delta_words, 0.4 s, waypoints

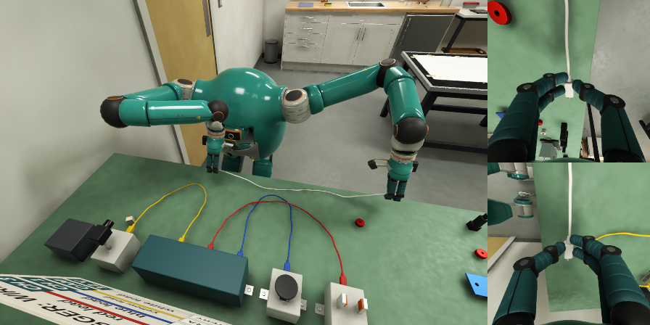R -131 585 600, -16 99 -6, -10 -8 -99, 7, tips 0 -13 145, 12 10 146, -12 12 147. L 464 586 460, 14 98 -11, 34 6 94, 6, tips 0 13 144, 12 -9 146, -12 -12 146. Base. Camera 1499, -2 68 73, 100 3 0

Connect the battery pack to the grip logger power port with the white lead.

R left 7 up 65 near 38 tipnear 6 ccw 14 close 7t500522489i500484493m500481491 L left 69 up 62 near 14 tipnear 5 cw 11 tipleft 1 close 6t500476487i500518490m500520490
